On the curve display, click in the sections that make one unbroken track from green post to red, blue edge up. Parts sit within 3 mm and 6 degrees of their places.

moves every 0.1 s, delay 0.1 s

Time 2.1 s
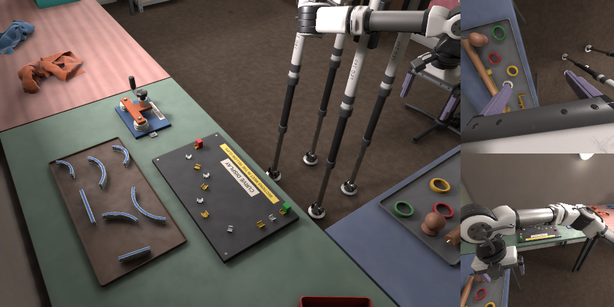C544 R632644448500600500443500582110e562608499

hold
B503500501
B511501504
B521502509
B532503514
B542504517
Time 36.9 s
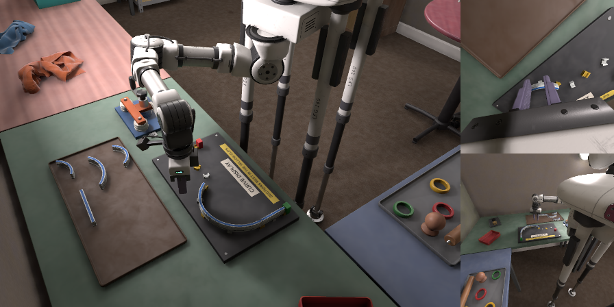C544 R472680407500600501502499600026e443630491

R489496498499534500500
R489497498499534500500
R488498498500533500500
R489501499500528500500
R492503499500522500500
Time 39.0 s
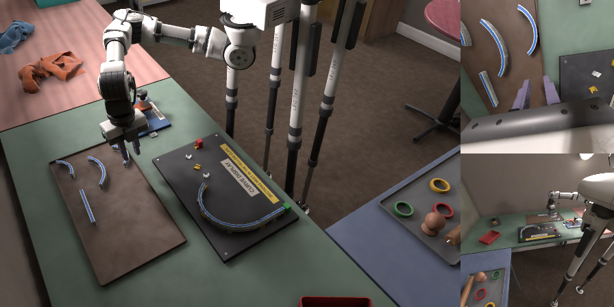C544 R429680440500600500579499561026e420626529

B498477482
B499485488
hold
hold
hold
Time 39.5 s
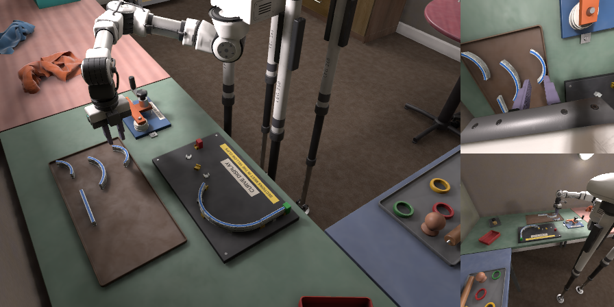C544 R420680450500600500581499558026e414626540

hold
hold
hold
hold
R501507501
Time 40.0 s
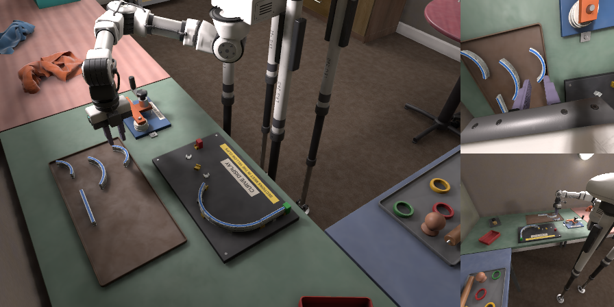C544 R421680450500600500581499558026e414626540

R501513501
R501511501
hold
hold
hold
hold
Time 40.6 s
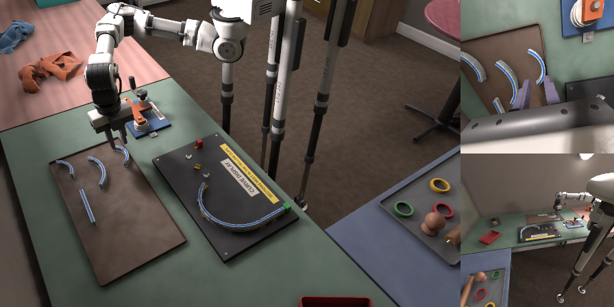C544 R421684451500600500581499558026e414628540

R501502503
R502506506
R504513509
R505520511500501500500
R504525509
R502525505
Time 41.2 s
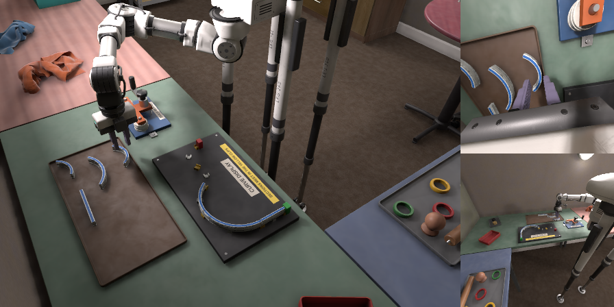C544 R423691455500600501582500558026e414631544

R500519502
R500512500
R500506500
hold
hold
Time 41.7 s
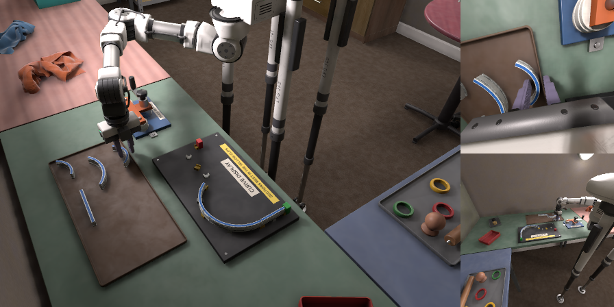C544 R423698455500600500582499557026e413634545

hold
hold
R500499500500500500474
hold
hold
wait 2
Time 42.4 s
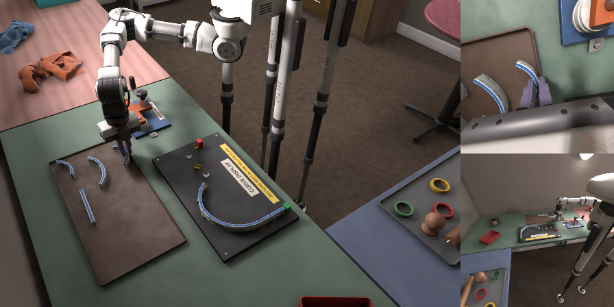C544 R423698455500600500582499558008e413634545

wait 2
R499495500
R500489500500499500500
R500483500500493500500
R501479500500486500500
R503475499500477500500
